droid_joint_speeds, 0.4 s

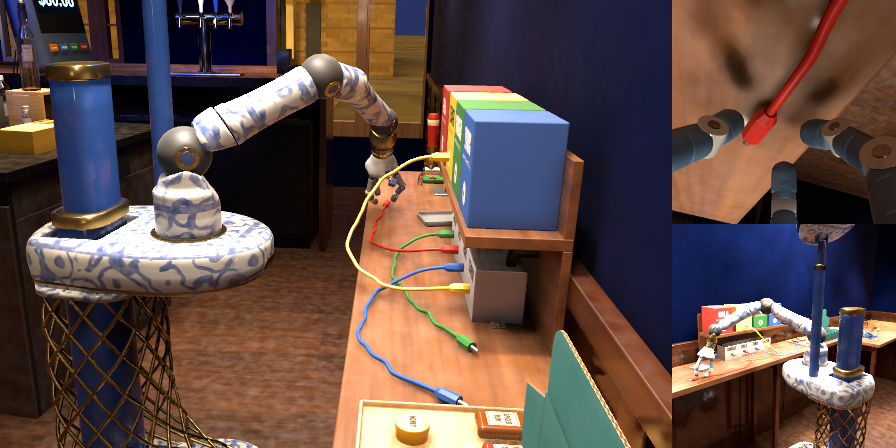R joints -30 59 39 73 -22 39 -115, 401 554 39, -6 42 -90, -100 3 8, 38, tips 0 -38 147, 19 10 148, -19 11 148. Torso joints 546. Base. Camera 623 -1240 503, -18 94 -29, 98 20 1

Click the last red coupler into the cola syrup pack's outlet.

[0.00, 0.00, 0.00, 0.00, 0.00, 0.00, 0.00, 0.85, 0.000, 0.000, 0.000, -0.019, -0.012, -0.005, 0.024, -0.013, -0.004, 0.000, 0.000, 0.000, 0.000]
